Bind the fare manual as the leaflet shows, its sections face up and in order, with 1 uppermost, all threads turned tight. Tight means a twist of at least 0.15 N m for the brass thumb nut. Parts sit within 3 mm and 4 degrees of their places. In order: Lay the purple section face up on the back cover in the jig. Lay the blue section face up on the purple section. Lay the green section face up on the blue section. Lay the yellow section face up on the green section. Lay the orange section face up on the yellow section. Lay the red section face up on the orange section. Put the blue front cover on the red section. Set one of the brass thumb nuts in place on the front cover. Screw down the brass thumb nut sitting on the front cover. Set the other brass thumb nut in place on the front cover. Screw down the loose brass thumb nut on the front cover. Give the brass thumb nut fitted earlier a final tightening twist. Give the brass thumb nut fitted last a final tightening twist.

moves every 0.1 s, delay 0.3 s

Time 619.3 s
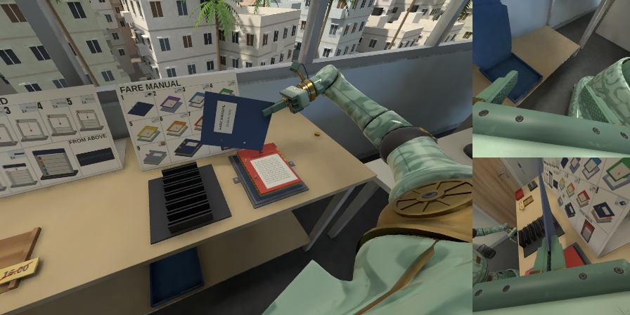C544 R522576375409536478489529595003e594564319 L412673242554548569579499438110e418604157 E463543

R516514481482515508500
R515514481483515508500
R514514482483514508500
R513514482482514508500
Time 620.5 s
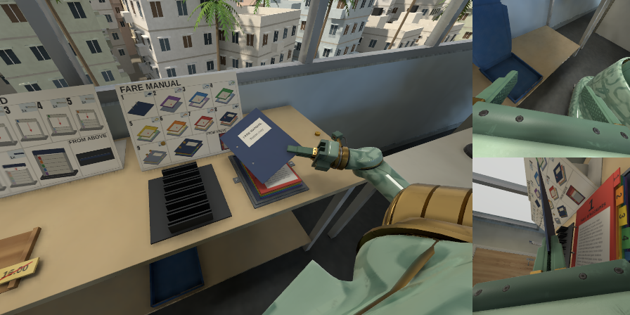C544 R540594352405504532517591538003e609591264 L412673242554548569579499438110e418604157 E463543

R506518489488510505500
R503518493494505503500
R501511497498502502500
R500504499499501501500
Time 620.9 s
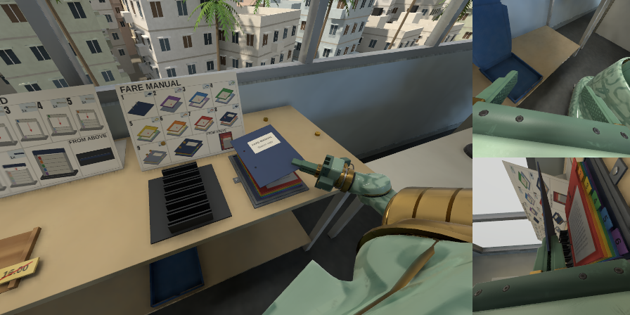C544 R543602346414504551511599510003e606592247 L412673242554548569579499438110e418604157 E463543

hold
hold
hold
R500503501
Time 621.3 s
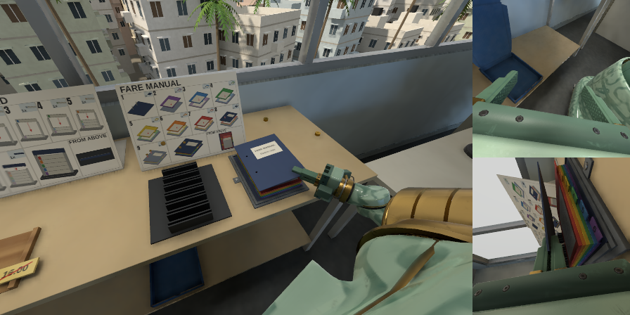C544 R544607344417505556508600503003e604594243 L412673242554548569579499438110e418604157 E463543

R500506501
R499504500501500500500
R499501499501500498500
R500500499501500497500
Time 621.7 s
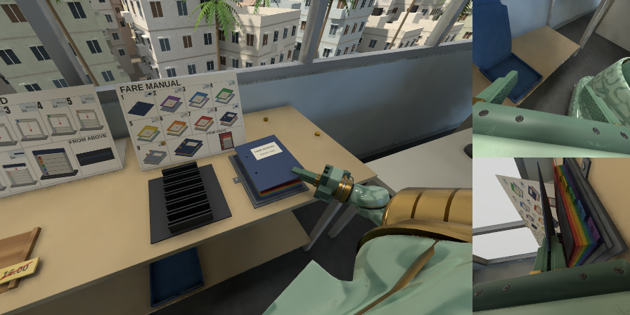C544 R544608344417505556508600503003e604594243 L412673242554548569579499438110e418604157 E463543

R500501500502500498500
R500502500502500499500
R500502500501500499500
R500502500500500499500
